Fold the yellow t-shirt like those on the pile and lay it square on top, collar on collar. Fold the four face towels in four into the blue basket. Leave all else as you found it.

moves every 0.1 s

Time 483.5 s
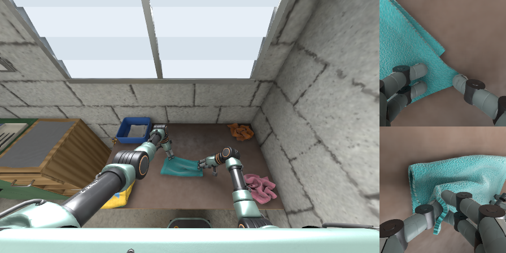C549 R517690330441581507419441498000t500493646i512506648m488503647e552629248 L464699356510598483449520584029t500520644i512474646m488474646e449603297 E500550

Lt500521504
R499500500 Lt500522504
R496500502 Lt500523504
R495499503 L496501502t500524504
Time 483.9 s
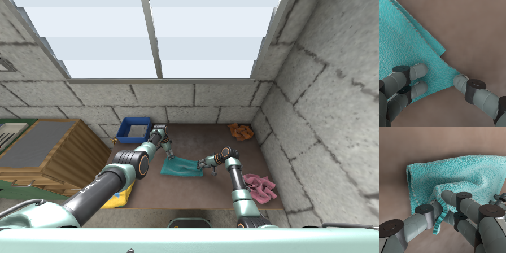C549 R516690331441581507419441498000t500493646i512506648m488503647e552629249 L464699356510598483449520584030t500522644i512475646m488475646e449603297 E500550

Lt500525504
Lt500525503
Lt500525503
hold
Lt500524503
L496502501503500501500
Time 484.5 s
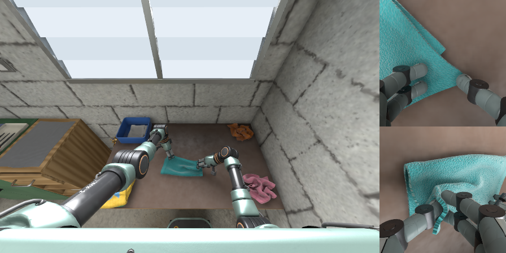C549 R516690331441581507419441498000t500493646i512506648m488503647e551629250 L464699356510598483449520584033t500524644i512475646m488475646e449603298 E500550

L497502500506500503500
L497502498507500504500
L497501499
L496501500t500519502
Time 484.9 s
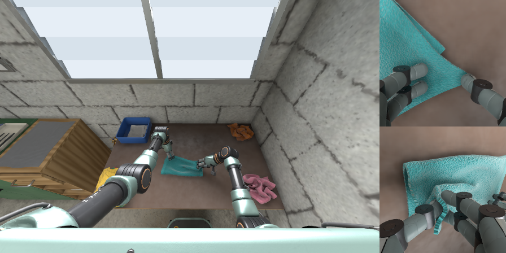C549 R516690331441581507419441498000t500493646i512506648m488503647e551629249 L465699356506599490448512585039t500531646i512475646m488475646e451611288 E500550

Lt500501501i500501500m500502500
Lt500492498i500505499m500505499
Lt500486496i500508498m500509498
Lt500488497i500509498
